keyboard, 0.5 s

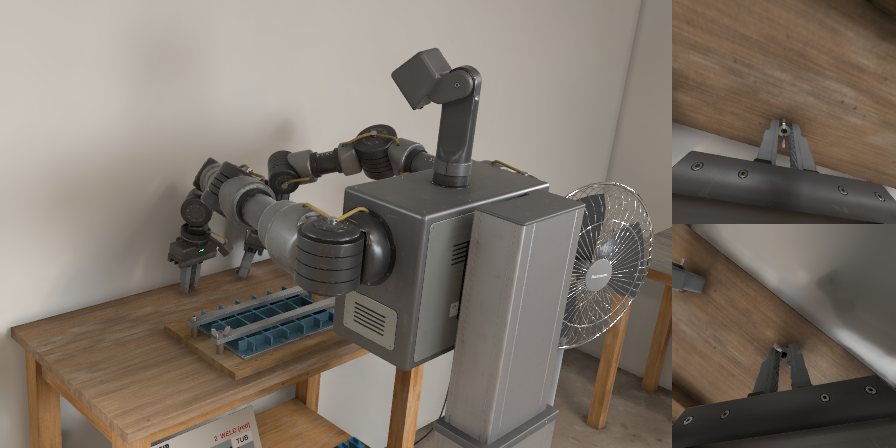R -170 792 1839, -29 96 -2, -8 0 100, 15. L -286 793 1728, -11 99 9, -61 0 -79, 15. Base. Camera 808, 3 33 94, 100 -8 0

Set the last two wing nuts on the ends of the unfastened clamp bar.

R> d22 r32 s17 i1 q10 l1 x14 L> d6 r31 s27 k1 e10 x15
